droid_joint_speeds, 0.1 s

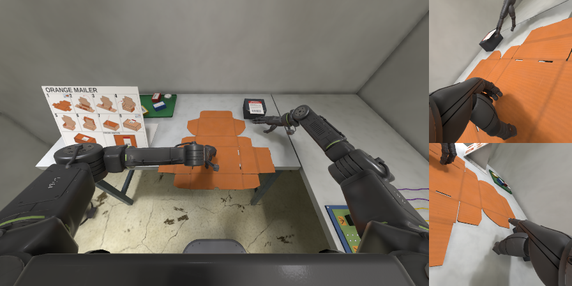R joints 56 36 -54 47 98 -55 -61, 649 -278 889, 7 8 -99, 62 78 10, 64, tips 20 48 98, 22 121 82, 3 129 85, -15 121 82, -33 103 72. L joints 64 31 -95 109 27 -64 70, 476 18 880, 0 0 -100, -92 38 0, 59, tips 12 -4 105, 18 -76 106, 4 -75 105, -11 -76 102, -23 -77 91. Torso joints 786. Base. Head 0 52. Camera 130 -1 1449, 62 0 -79, 0 -100 0

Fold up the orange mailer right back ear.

[0.16, -0.37, 0.07, -0.71, 0.07, -0.09, -0.42, 0.20, 0.000, 0.000, 0.000, 0.000, 0.000, 0.000, 0.000, 0.000, 0.000, 0.000, 0.000, 0.000, 0.000, 0.000, 0.000, -0.07, -0.03, -0.01, -0.09, -0.07, 0.07, 0.00, 0.26, 0.000, 0.000, 0.000, 0.000, 0.000, 0.000, 0.000, 0.000, 0.000, 0.000, 0.000, 0.000, 0.000, 0.000, 0.000, 0.000, 0.000, 0.000, 0.00, 0.00, 0.00]
